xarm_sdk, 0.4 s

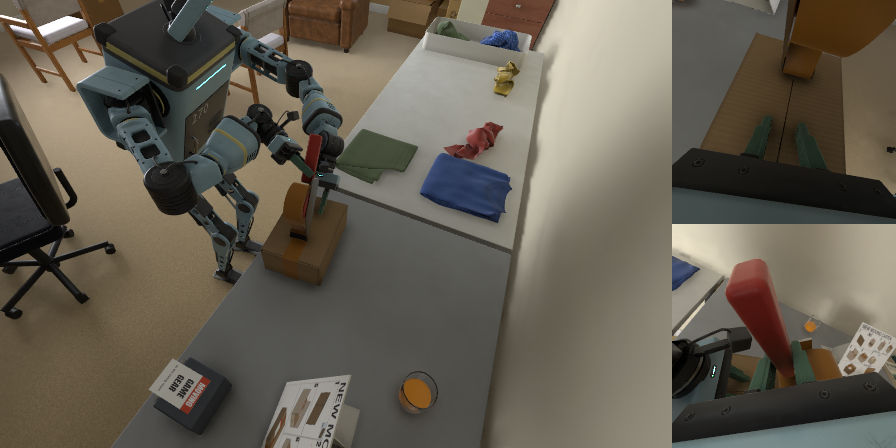R 570 -213 284, 87 -32 -38, 0 -76 65, 22. L 572 -201 120, 1 -73 -69, -100 -2 1, 34. Base. Camera 837 -845 905, -18 60 -78, 95 32 3
right.set_servo_cartesian([569.8, -213.5, 284.1, 120.4, -41.6, 48.4])
right.set_gripper_position(169)
left.set_servo_cartesian([572.0, -201.2, 119.5, 179.6, -46.5, -88.4])
left.set_gripper_position(264)
base.move(0.0, 0.0, 0.0)

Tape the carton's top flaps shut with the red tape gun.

right.set_servo_cartesian([571.7, -212.7, 280.3, 121.9, -42.5, 47.3])
right.set_gripper_position(0)
left.set_servo_cartesian([570.1, -198.0, 115.1, 179.1, -45.7, -87.9])
base.move(-0.1, 0.1, 0.0)
